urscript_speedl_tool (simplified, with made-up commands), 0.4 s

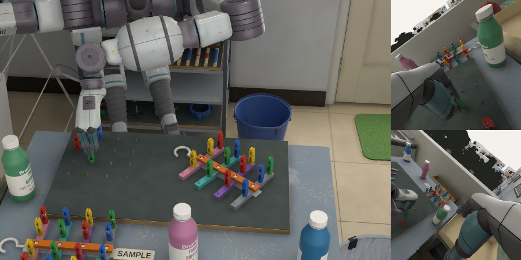R -567 877 1441, 0 100 0, 25 0 -97, 119, tips 21 -14 152, 30 130 154, 6 130 155. L -307 1160 1373, 0 100 0, -8 0 100, 0, tips 22 -43 153, 25 -70 154, 9 -54 84. Camera 1240, -1 63 78, 100 1 0

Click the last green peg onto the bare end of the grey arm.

right: speedl(in_tool([-0.001, 0.000, 0.000, 0.00, 0.00, 0.00]), a=5)
right: rq_move(0)
right: set_thumb([0.000, 0.000, 0.000])
right: set_index([0.000, 0.000, 0.000])
right: set_middle([0.000, 0.000, 0.000])
left: speedl(in_tool([-0.150, -0.080, -0.050, 0.02, 0.01, 0.23]), a=5)
left: rq_move(255)
left: set_thumb([0.000, 0.000, 0.000])
left: set_index([0.000, 0.000, 0.000])
left: set_middle([0.000, 0.000, -0.008])
